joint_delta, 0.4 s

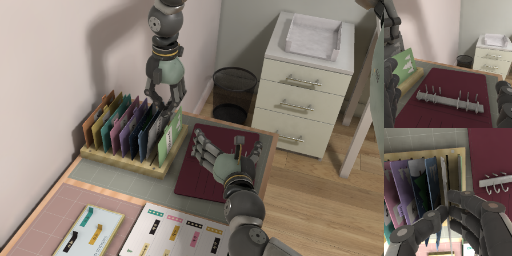R joints 108 27 -119 94 -69 15 -20, 563 -165 138, 0 0 -100, -100 9 0, 0, tips 0 -7 144, 23 7 146, 0 7 146, -23 7 146. L joints -9 11 -17 116 -58 -10 101, 388 -98 110, 26 -95 -15, -96 -25 -8, 126, tips 0 76 145, 23 -74 147, 0 -74 147, -23 -74 147. Torso joints 737. Base. Camera 352 633 747, 13 -76 -63, -98 -21 6

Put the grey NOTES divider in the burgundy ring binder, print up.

R583497501509466574500500t500513493i500492497m500493497r500492497 L501500500499500500500500 B500500500
